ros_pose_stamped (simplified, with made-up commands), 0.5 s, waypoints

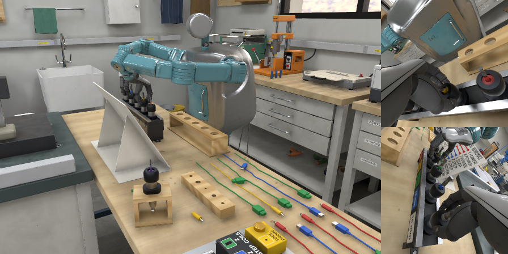R 462 -207 152, 0 -1 -100, 54 84 0, 32, tips 15 24 124, 25 71 125, 7 72 125. L 466 48 151, 0 0 -100, 91 41 0, 33, tips 16 -23 124, 23 -71 126, 6 -70 126. Base. Camera 964 1361 521, -47 -82 -34, -87 50 0
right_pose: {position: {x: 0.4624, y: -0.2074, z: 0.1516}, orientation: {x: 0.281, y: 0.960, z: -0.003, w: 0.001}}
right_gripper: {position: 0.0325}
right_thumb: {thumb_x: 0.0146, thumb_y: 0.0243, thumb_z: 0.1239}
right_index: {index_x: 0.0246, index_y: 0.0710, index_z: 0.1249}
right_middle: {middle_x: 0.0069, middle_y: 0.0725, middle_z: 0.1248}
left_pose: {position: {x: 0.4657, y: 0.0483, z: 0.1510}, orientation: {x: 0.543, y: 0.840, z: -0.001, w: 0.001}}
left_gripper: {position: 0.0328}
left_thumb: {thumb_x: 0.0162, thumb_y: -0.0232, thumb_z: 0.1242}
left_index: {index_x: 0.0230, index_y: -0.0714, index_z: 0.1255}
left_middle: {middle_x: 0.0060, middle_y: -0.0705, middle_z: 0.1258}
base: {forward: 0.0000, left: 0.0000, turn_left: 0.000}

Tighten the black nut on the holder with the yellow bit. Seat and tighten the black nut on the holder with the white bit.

right_pose: {position: {x: 0.4634, y: -0.2058, z: 0.1495}, orientation: {x: 0.685, y: 0.729, z: -0.001, w: 0.000}}
right_gripper: {position: 0.0178}
right_thumb: {thumb_x: 0.0173, thumb_y: 0.0473, thumb_z: 0.1168}
right_index: {index_x: 0.0219, index_y: 0.0593, index_z: 0.1221}
right_middle: {middle_x: 0.0062, middle_y: 0.0593, middle_z: 0.1207}
left_pose: {position: {x: 0.4659, y: 0.0491, z: 0.1502}, orientation: {x: 0.543, y: 0.840, z: -0.001, w: 0.001}}
left_gripper: {position: 0.0183}
left_thumb: {thumb_x: 0.0192, thumb_y: -0.0464, thumb_z: 0.1173}
left_index: {index_x: 0.0215, index_y: -0.0582, index_z: 0.1225}
left_middle: {middle_x: 0.0061, middle_y: -0.0608, middle_z: 0.1224}
base: {forward: -0.0001, left: 0.0007, turn_left: 0.000}
